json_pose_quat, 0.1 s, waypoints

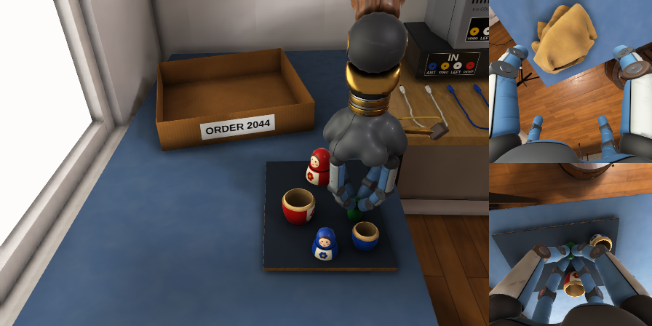R 475 -363 65, 0 0 -100, 94 34 0, 13, tips 0 -16 180, 16 0 180, 0 17 180, -16 0 181. L 715 402 253, 0 0 -100, 0 -100 0, 195, tips 0 110 179, 110 0 179, 0 -110 179, -110 0 179. Camera 780 144 571, -16 -79 -59, -97 25 -6
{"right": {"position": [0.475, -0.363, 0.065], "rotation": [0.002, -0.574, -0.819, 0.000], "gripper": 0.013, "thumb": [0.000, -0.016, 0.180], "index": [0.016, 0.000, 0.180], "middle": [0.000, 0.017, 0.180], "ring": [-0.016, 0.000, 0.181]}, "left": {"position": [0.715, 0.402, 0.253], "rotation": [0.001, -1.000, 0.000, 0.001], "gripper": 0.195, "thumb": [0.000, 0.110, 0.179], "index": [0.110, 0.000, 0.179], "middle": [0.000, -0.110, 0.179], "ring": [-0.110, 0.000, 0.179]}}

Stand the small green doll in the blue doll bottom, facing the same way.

{"right": {"position": [0.475, -0.364, 0.064], "rotation": [0.001, -0.571, -0.821, 0.000], "gripper": 0.000, "thumb": [0.000, -0.009, 0.175], "index": [0.005, 0.000, 0.174], "middle": [0.000, 0.007, 0.174], "ring": [-0.005, 0.000, 0.173]}, "left": {"position": [0.715, 0.401, 0.253], "rotation": [0.001, -1.000, 0.000, 0.000]}}
